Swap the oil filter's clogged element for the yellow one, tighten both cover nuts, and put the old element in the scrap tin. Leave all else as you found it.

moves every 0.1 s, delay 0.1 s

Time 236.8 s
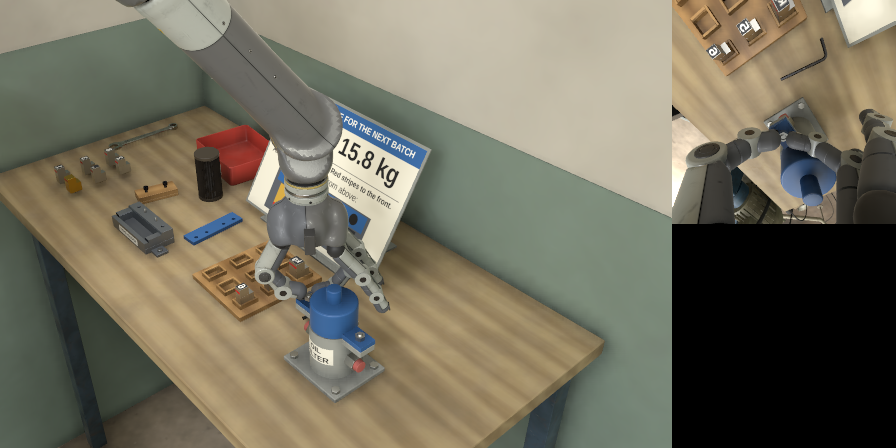C534 R489678470501600500600499508005t500484658i530603672m500513660r470604672e426537446

Rt500502499i500501499m500498499r500502499
R500500500500497500500t500499500i500505497m500501500r500505498
R500500500500479500500t500498500m500502500r500504498
R499500500500459500500t500496500m500504500
R499500499500450500500t500497500m500503500
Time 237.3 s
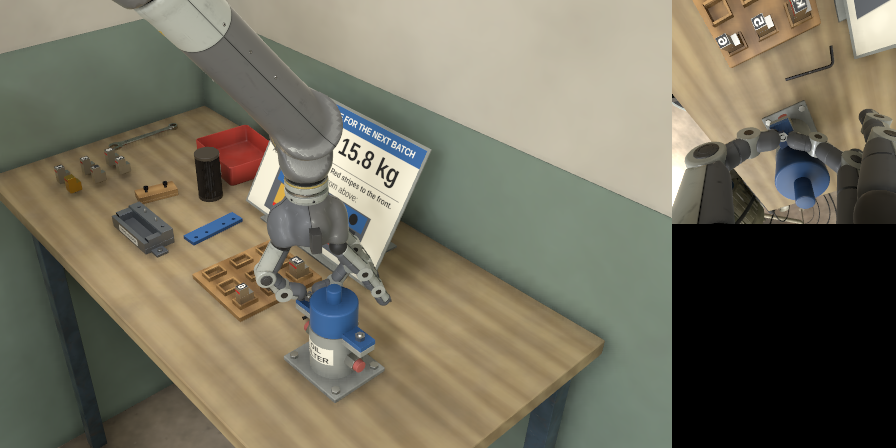C534 R489678470501600500598499522007t500483658i530604672m500514660r470605671e426537444

R499500500499449500500t500505499i500520485m500496500r500519485
R499500500499449500500m500495500
R499500500500456501500t500506500m500495500e502507484
R500500500500493500500t500500499m500499499
R501501500500532500500t500502498i500499501m500495497r500499501
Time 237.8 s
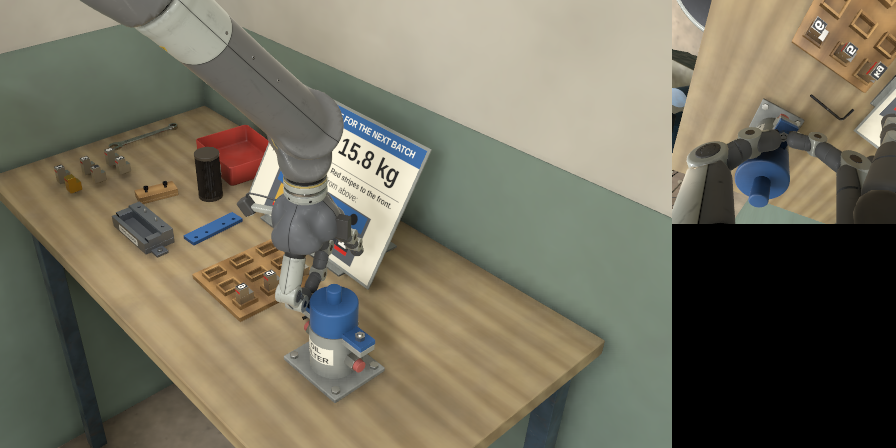C534 R489678470500600500539500592006t500485659i530624658m500513661r470623657e427540436

R501501501500549500500t500504497i500493506m500492495r500497503
R501500500500552500500t500505497m500490495r500493505
R501500500500551500500i500492506r500492506e498496514
R501500499500547500500t500504498m500493497r500496504
R501500499500529500500t500502499i500501499m500498499r500502499
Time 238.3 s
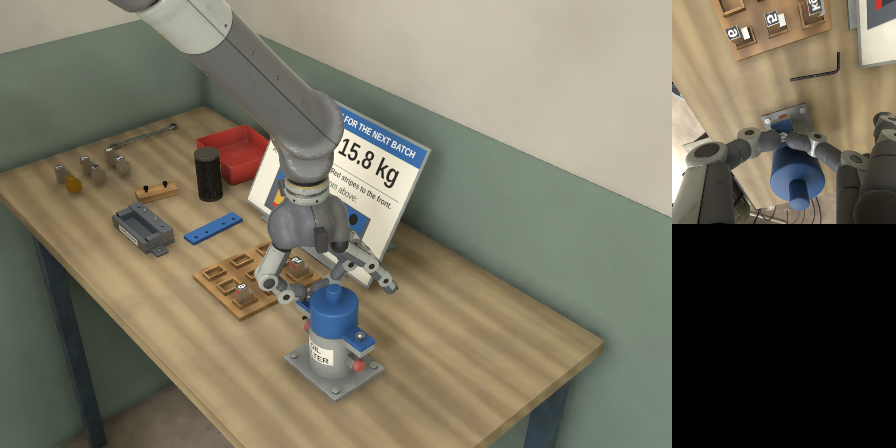C534 R489678470500600500597500525006t500484658i530616664m500513660r470617663e426538443

R500500500500506500500t500499500i500505496m500501500r500505496
R500500500500480500500t500498500m500503500
R499500500500458500500t500497500i500503498
R499500500500450500500m500503500
R499500500500449500500t500505500i500505496m500496500r500504497
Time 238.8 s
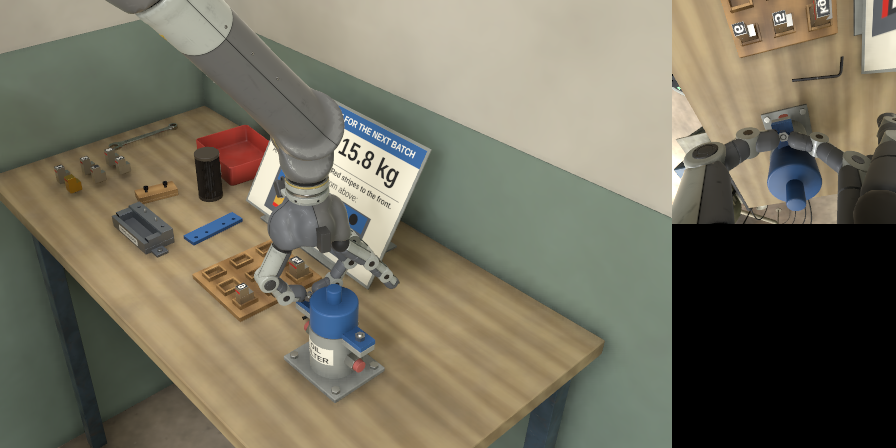C534 R489678470500600500587500549010t500482658i530620661m500515660r470621659e426538443

R499500500500449500500
R499500500500456500500m500495500e501506483
R500500500500493500500t500501499i500501499m500498499
R501501500500532500500t500503497i500497503m500495496r500496504
R501501501500549500500t500505496i500493506m500491494r500493506
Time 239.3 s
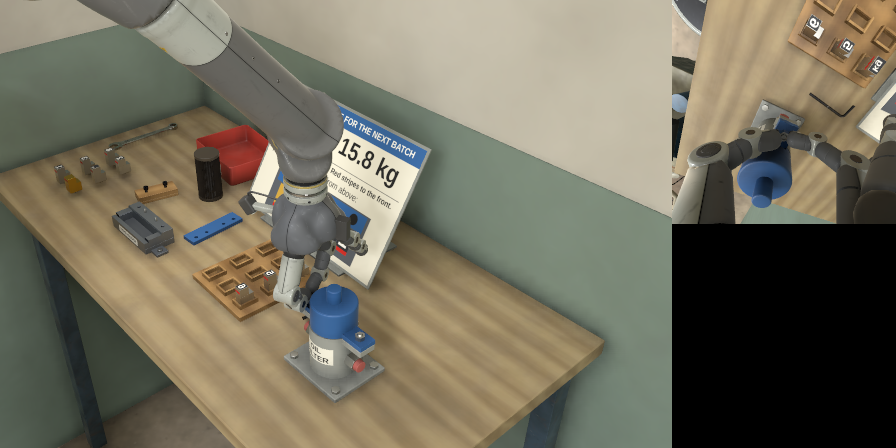C534 R489678470500600500544500590005t500485659i530624657m500514661r470625656e426540436

R501500500500551500500i500493506r500493506
R501500500500551500500i500492506m500491495r500492506
R501500500500548500500t500504497i500495504m500493496r500495504
R501500499500529499500t500501499i500501499m500498499r500501499
R500500500500506499500t500499500i500505496m500501500r500505496
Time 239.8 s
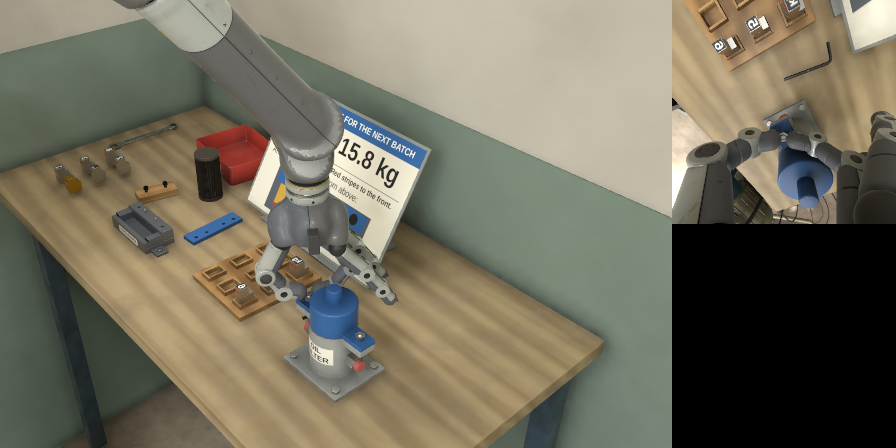C534 R489678470500600500599500511006t500484658i530615665m500513660r470615665e426538445

R500500500500479500500t500498500m500503500
R499500500500458500500t500497500m500504500e503505483
R499500499500450500500
R499500500500449500500t500505500i500505495m500496501r500505496
R499500500500449500500m500495500
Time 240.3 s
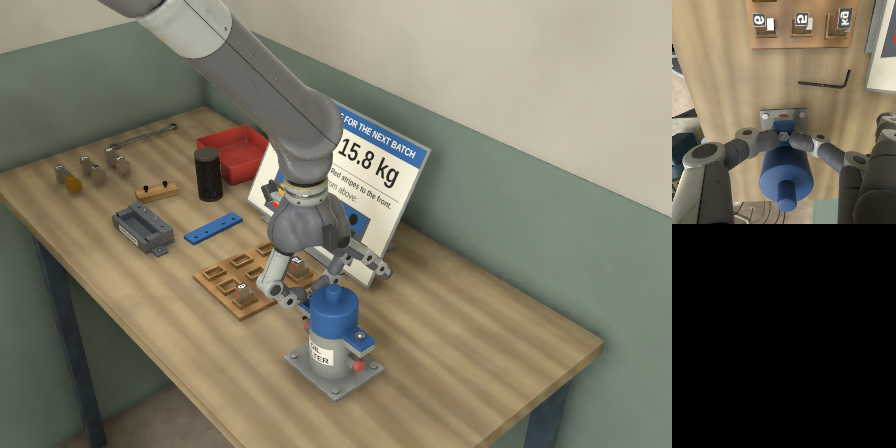C534 R489678470500600500576499565011t500482658i530620661m500516660r470620661e426539440

R499500500500456500500t500506500m500495500
R500500500500493500500t500500499i500502499m500498499
R501501501500532500500t500502497i500499502m500495497r500498501e500498509
R501501501499549500500t500504497i500493506m500491495r500494505
R501500500500551500500t500506496i500493506m500490495r500493506
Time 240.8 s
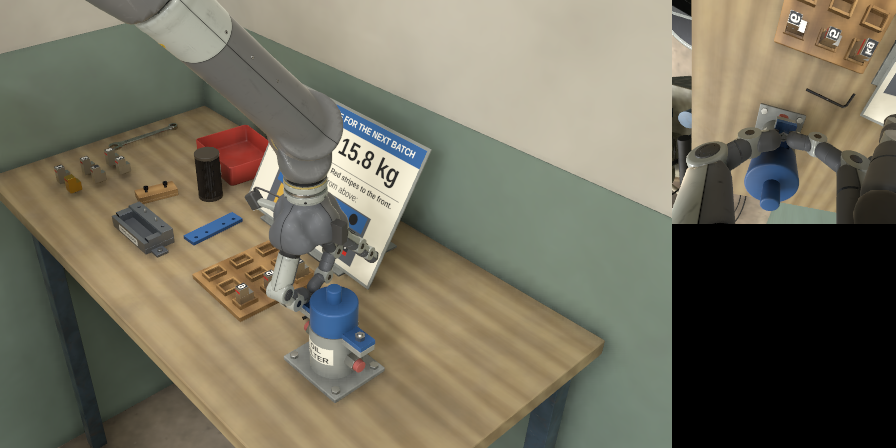C534 R489678470500600500567500574006t500484658i530624658m500513660r470623658e426540437

R501500500500551500500i500492506r500492506
R501500499500547500500i500492506r500492506
R501500499500529500500i500492506r500492506e499499506
Ri500492505r500492505
Ri500492505r500492505
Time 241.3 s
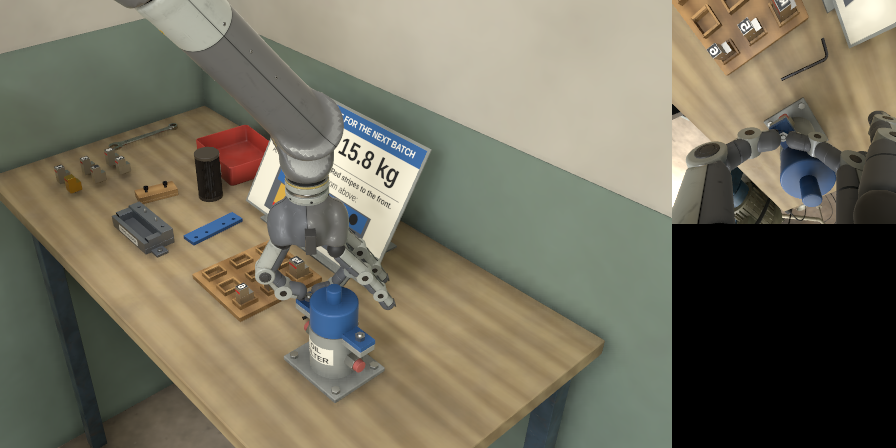C534 R489678470500600500600500508005t500484658i530612667m500513660r470612667e426538445

Ri500492505r500492505
Rt500505497i500495503m500493496r500495503
R500500500500500500500t500502499i500501499m500498499r500501499
R500500500500497500500t500499500i500505497m500501500r500505497
R500500500500479500500t500498500m500502500r500505497
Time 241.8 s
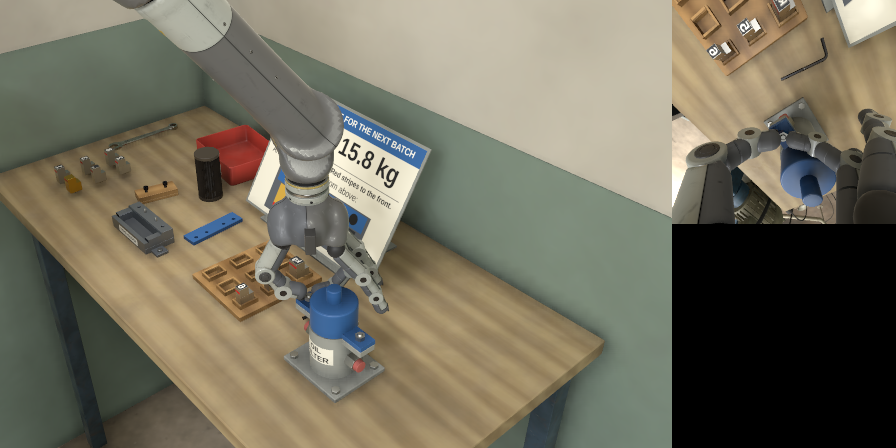C534 R489678470500600500600500509006t500484658i530604672m500513660r470604672e426538445

R499501500500459500500t500496500m500504500
R499500500500450500500i500502499m500504500r500502499
R499500500500448500500t500505500i500517487m500495500r500517487
R499500500500449500500m500495500
R499500500500457500500m500495500
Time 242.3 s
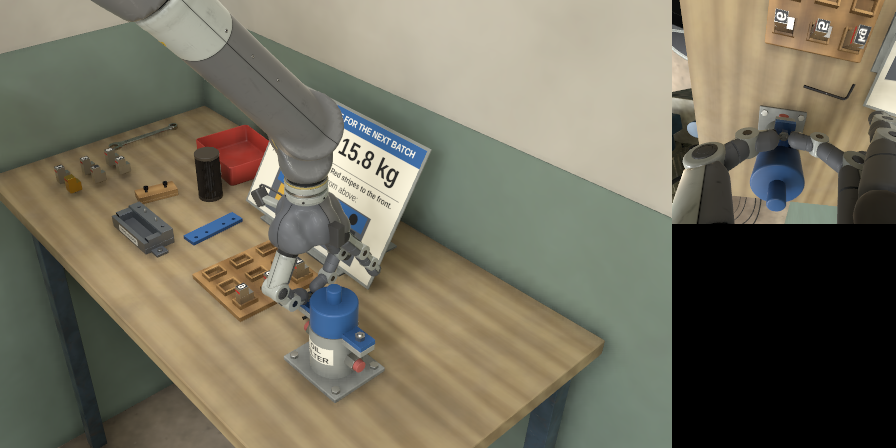C534 R489678470500600500561500579007t500483658i530617663m500514660r470617663e426539439

R500500500500493500500t500501499i500504497m500498499e501502495
R500501501500532500500t500502497i500497502m500494496r500498502
R500501501500549500500i500495504r500493506
R501501500500551500500t500503498i500495504
R500500500500551500500t500504498i500498501m500494497r500492506
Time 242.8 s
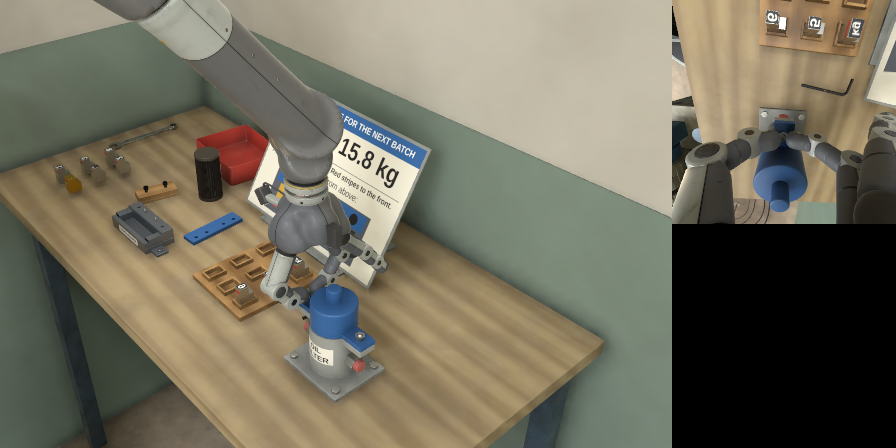C534 R489678470500600500580500559006t500484658i530617664m500513660r470620661e426539439

R500500500500547500500t500503499i500501500m500495498
R500500500500529500500t500501499m500498499r500501499
R500500500500506500500t500499500i500504497m500501500r500505496
R500500500500479500500t500497500i500501500m500502500e501503490
R499500500500458500500t500496500i500501499m500503500r500503498
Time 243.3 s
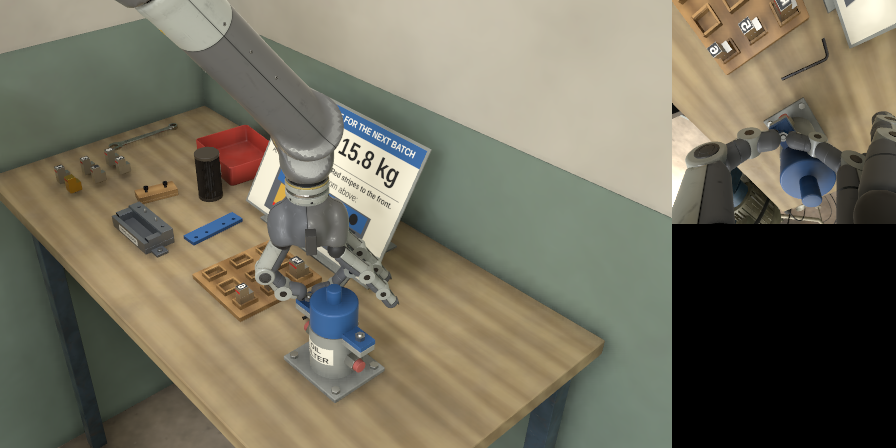C534 R489678470500600500599500514006t500484658i530617664m500513660r470618662e426537446

R499500499500450500500t500498500i500501499m500503500
R499500500500449500500t500505500i500509492m500496500r500505496
R499500500500449500500i500508493
R499500500500456500500t500506500m500495500e502506484
R500500500500493500500t500501499m500498499
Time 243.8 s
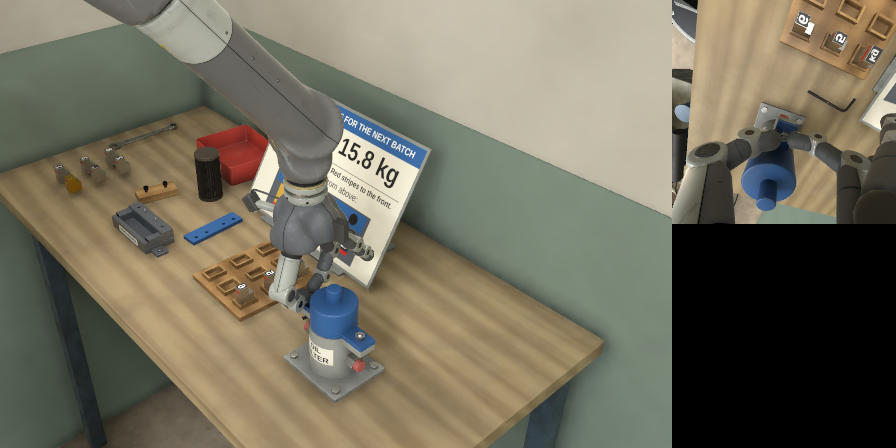C534 R489678470500600500546500589006t500484659i530623658m500513661r470624658e426540437

R501501500500532500500t500502498i500498502m500495497r500498501
R501501501500549500500i500494505r500496503
R501501500500551500500t500503498i500493506r500494505
R501500499500551500500i500492506m500494497r500492506
R501500499500548500500i500495504m500495498r500495504
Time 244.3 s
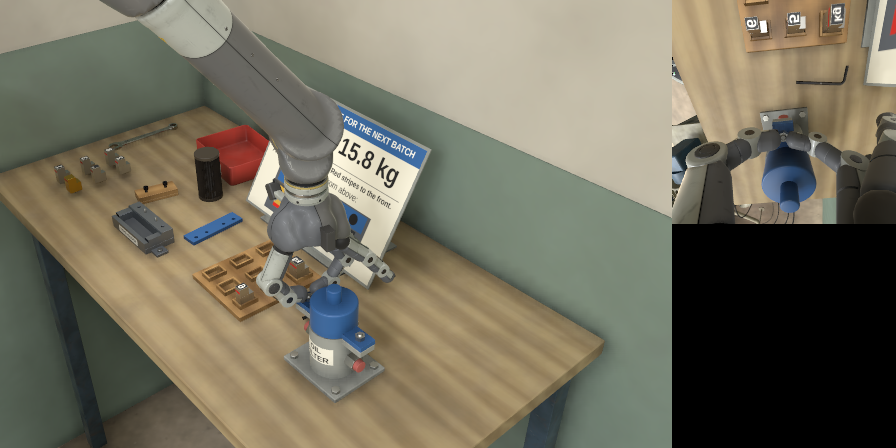C534 R489678470500600500590500543006t500484658i530618662m500513660r470619661e426539441

R501500499500529500500t500501499i500501499m500498499r500501499
R500500499500506500500t500499500i500505496m500501500r500505496e500501499
R500500500500479500500t500497500m500502500r500505496
R499500500500458500500t500496500m500504500
R499500501500450500500t500497500
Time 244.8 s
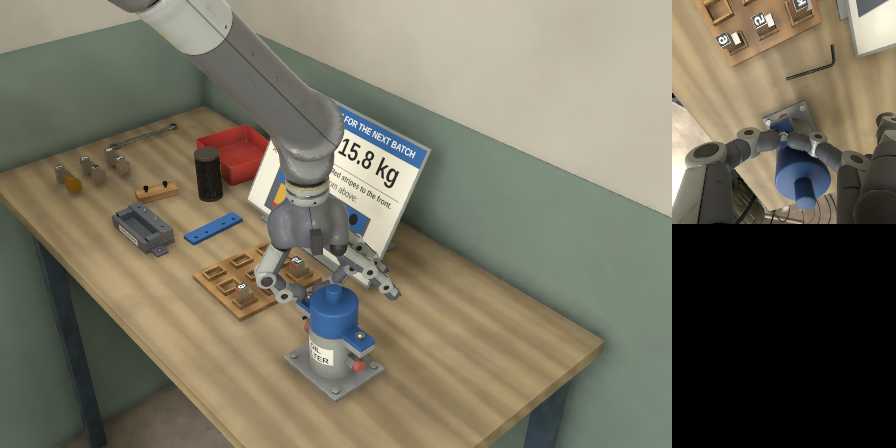C534 R489678470500600500595500531008t500482658i530619661m500514660r470620661e426538444

R499500500500449500500t500506500i500505496m500495500r500504497
R499500500500449500500t500506500m500495500e502506482
R499500500500456500500t500506500m500495500
R500501500500493500500t500501499m500498499
R501501500500533500500t500502497i500497503m500494496r500498502
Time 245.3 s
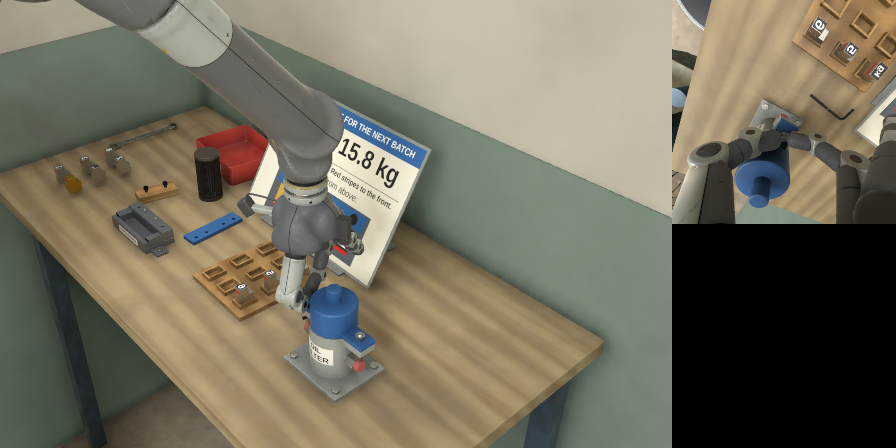C534 R489678470500600500539500592005t500485659i530624657m500514661r470625657e427541435

R501501501500549500500t500505496i500493506m500491494r500494505
R501501500500552500500t500506496i500493506m500490494r500491508
R501500500500551500500i500492506r500492507e498496515
R501500500500547500500i500492506m500490495r500492506
R501500500500529500500i500492506r500492506
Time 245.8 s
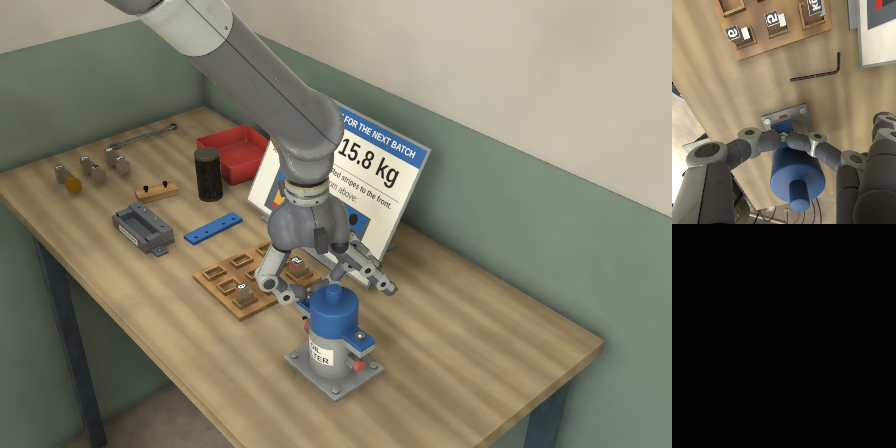C534 R489678470500600500594500534005t500484658i530617664m500513660r470617664e426539443

Ri500492505
R500500500500501499500i500492505
hold
Ri500493504r500499500
Rt500505497i500496502m500493496
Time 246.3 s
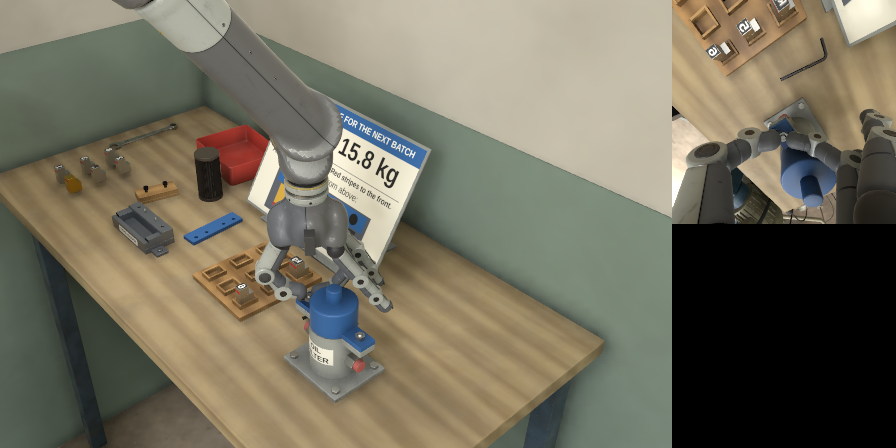C534 R489678470501600500600499508005t500484658i530605672m500513660r470609670e426538445

Rt500502499i500501500m500497499r500501500
R500500500500497500500t500499500i500504498m500501500
R500501500499478500500t500498500m500502500
R499501500499458500500t500496500m500504500
R499500500500451501500
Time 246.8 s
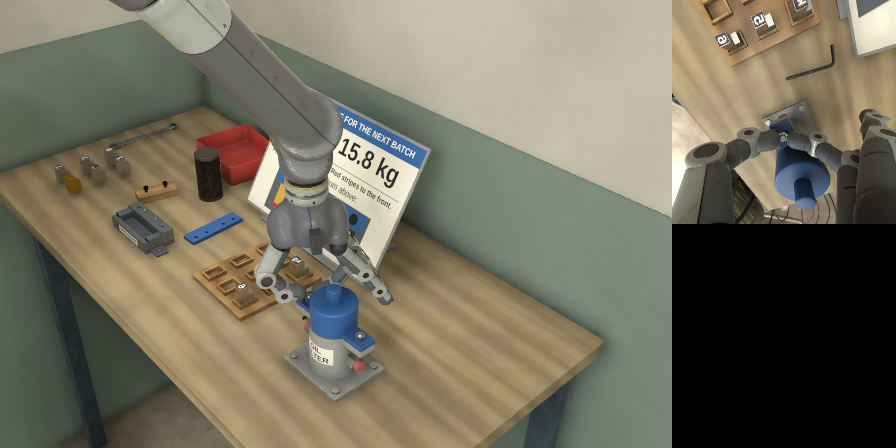C534 R489678470501600500595500531008t500483658i530605672m500514660r470609670e426538444

R499500499500449501500t500505500i500520485m500495500r500516487e502506480
R499500500500449500500m500495500
R499500500500457500500m500495500
R500500500500493500500t500501499m500498499
R500501500500532500500t500503497i500499500m500494496r500498502
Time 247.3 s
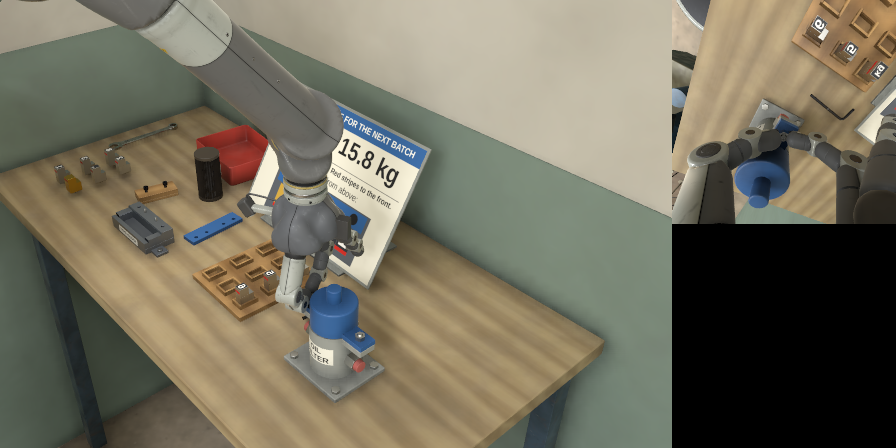C534 R489678470500600500539500592005t500485659i530624658m500513661r470624657e427541435

R501501500500549500500i500496504r500495504e499496513
R501501500500552500500i500495504r500493505
R501500500500551500500i500496503r500492506
R501500500500547500500i500498502m500495498r500496503
R501500500500529500500t500501499i500501499m500498499r500502499
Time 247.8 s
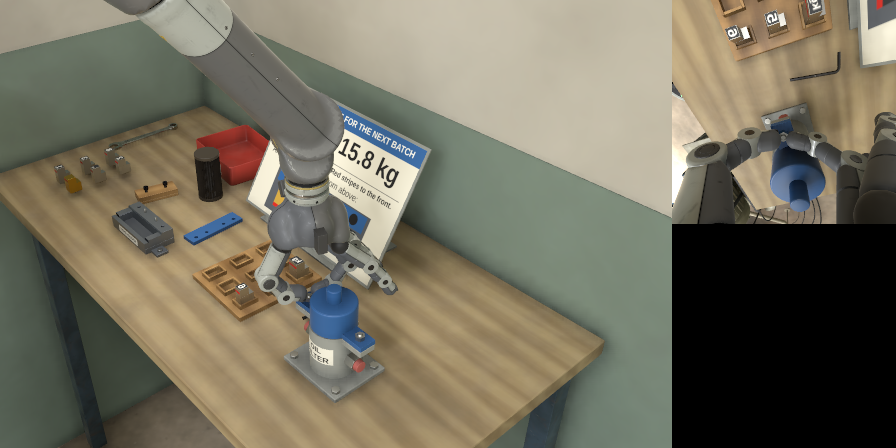C534 R489678470500600500597500525006t500484658i530618663m500513660r470616663e426539443

R500500500500506500500t500499500i500502498m500501500r500505496
R500500500500480500500t500498500m500503500r500504497
R499500500500458500500t500497500i500501499m500504500
R499500500500450499500i500501499r500502499e502505481
R499500500500449499500t500505500i500505496m500495500r500505496
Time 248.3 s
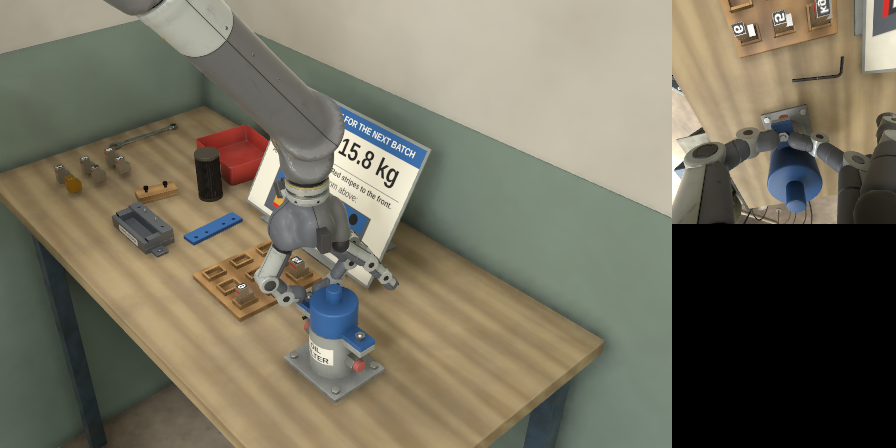C534 R489678470500600500587500549011t500482658i530619661m500516660r470620660e426539442

R499500500500449500500m500495500r500504497
R499500500500456501500i500504497m500495500
R500500500500493500500t500501499m500498499
R501501500500532500500t500503497i500497502m500495496r500497502
R501501500500549500500t500505496i500493506m500491495r500493506
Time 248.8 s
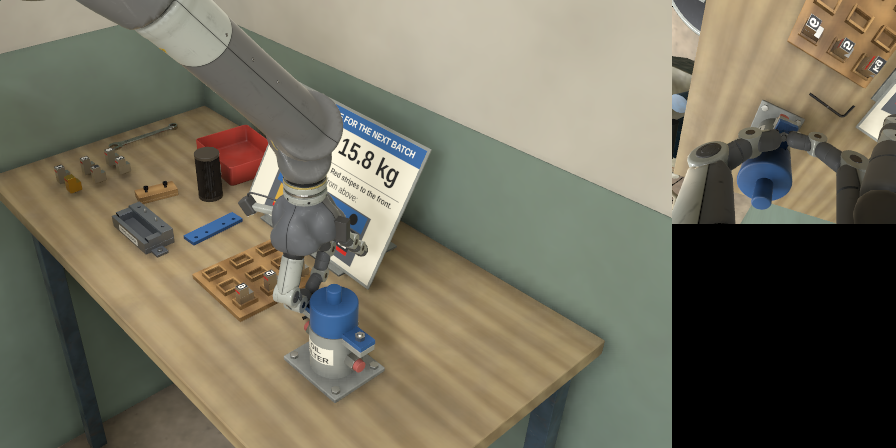C534 R489678470500600500551500586006t500485659i530625657m500513661r470625657e427540435

R501501500500551500500i500493506m500490494r500493506e499496514
R501500500500551500500i500492506m500491495r500492506
R501500499500547500500t500505497i500495504m500493496r500495504
R501500499500529500500t500502499i500501499m500497499r500501499
R501500499500506500500t500499500i500505496m500501500r500505496
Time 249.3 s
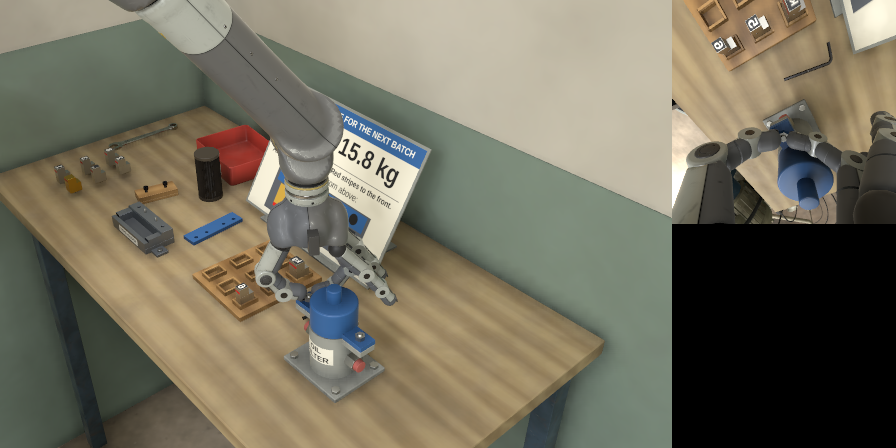C534 R489678470500600500599500511006t500484658i530615665m500513660r470615665e426538444

R500500500500479500500t500498500m500502500r500505496
R499500500500458500500t500497500m500504500
R499500501500450500500t500497500e502506482
R499500500500449500500t500505500i500505495m500495500r500505496
R499501499500449500500m500495500
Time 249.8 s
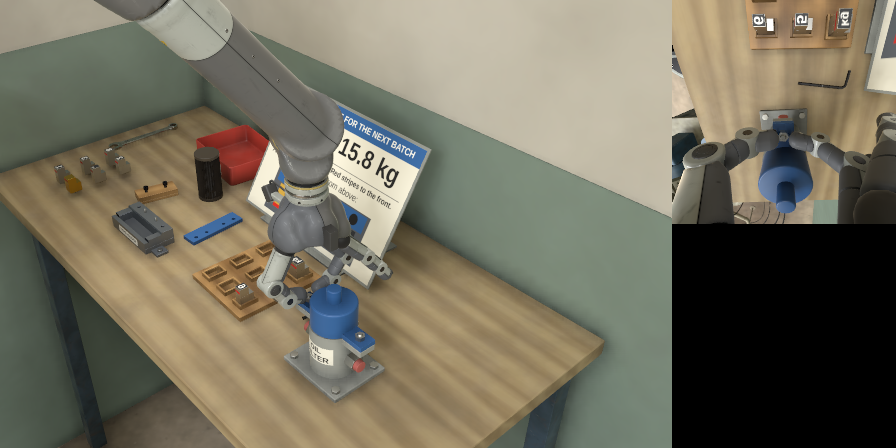C534 R489678470500600500576500565011t500482658i530620661m500516660r470620661e426539440

R499501500500457500500m500495500
R500500500500493500500t500501499i500502499m500498499
R500501501500532500500t500502497i500499502m500495497r500498502
R501501501500549500500i500495505r500495504e500496513
R501501500500552500500t500503498i500493506m500494497r500494505
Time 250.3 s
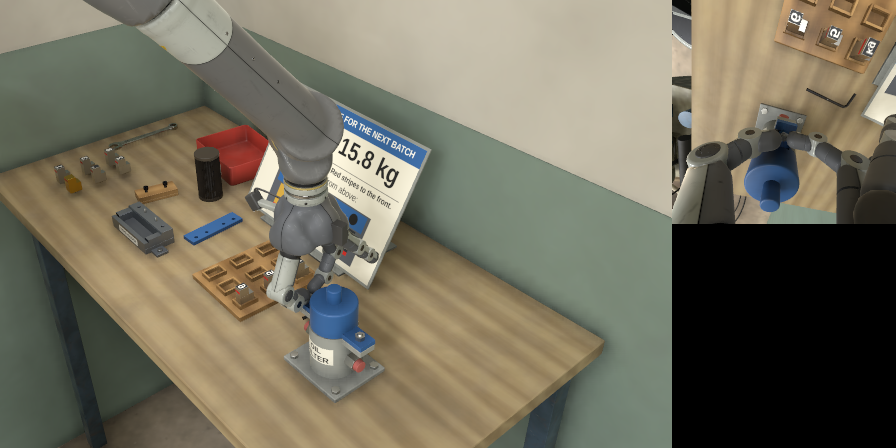C534 R489678470500600500567500574006t500484658i530624657m500513660r470624658e426540437

R501500500500551500500t500504498i500494505r500494505
R501500500500547500500t500505498i500495504m500494497r500492506
R500500500500529500500i500493505m500493496r500492506
R500500500t500506497i500493505m500492496r500493505
Ri500493505m500491496r500493505
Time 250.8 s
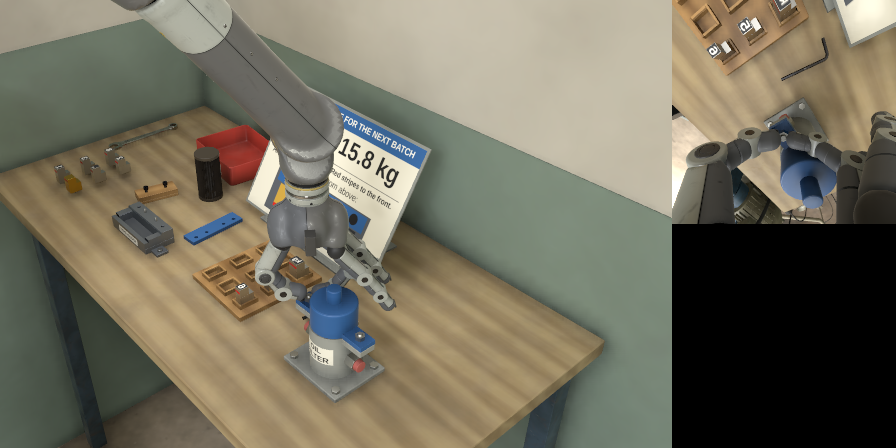C534 R489678470500600500600500508006t500484658i530614666m500513660r470613667e426538445

Rt500507496i500492505m500490495r500493504
Rt500505497i500495503m500493496r500496502
R500500500500500500500t500502499i500501499m500498499r500502499
R500500500500497500500t500499500i500505497m500501500r500505497
R500500500500479500500t500498500i500505497m500502500
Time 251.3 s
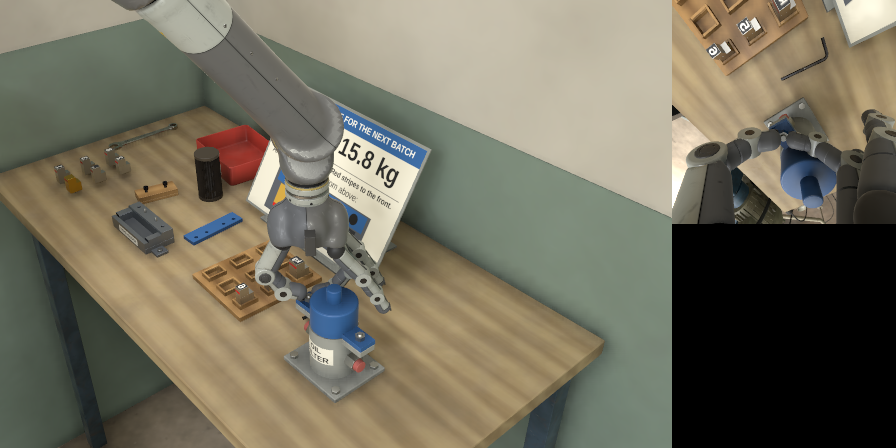C534 R489678470500600500600500509006t500484658i530608670m500513660r470608670e426538445

R499500500500459500500t500496500m500504500e502505484
R499500500500450500500t500497500i500502498r500503498
R499500500500449500500t500505500i500513489m500495500r500515488
R499501500500449500500m500495500
R500500500500456500500m500495500
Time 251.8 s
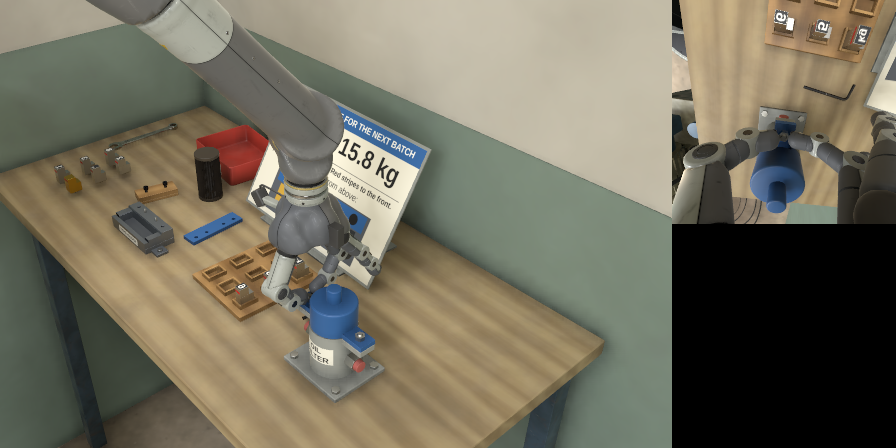C534 R489678470500600500562500579007t500483658i530618662m500514660r470618662e427540438

R500500500500493500500t500501499m500498499
R501501500500532500500t500503497i500498502m500495496r500497502e500498507
R501501501500549500500i500495504m500494496r500493506
R501501500500551500500t500504497i500493506m500493496r500492506
R501500500500551500500t500505497i500492506m500492496r500492506
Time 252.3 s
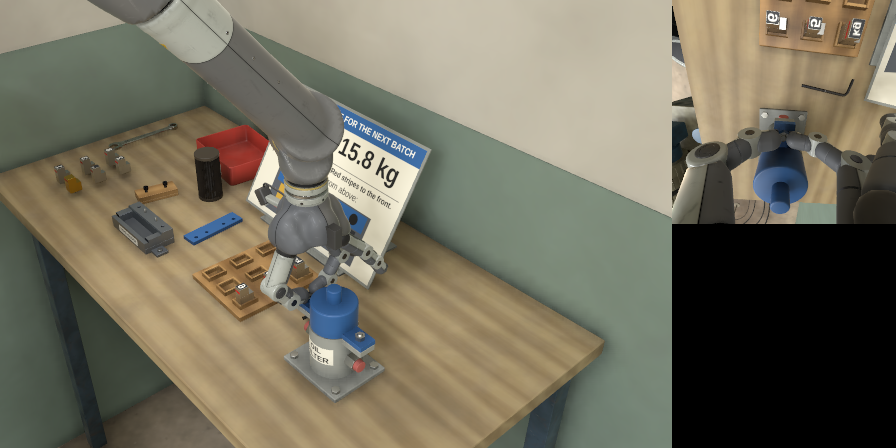C534 R489678470500600500580500559006t500484658i530621660m500513660r470620661e427540438

R501500500500547500500t500504498i500495504m500494497r500495503
R501500500500529500500t500501499i500501499m500498499r500502499
R500500500500506500500t500499500i500505496m500501500r500505496
R500500500500479500500t500498500m500502500
R499500500500458500500t500497500m500504500e501504484
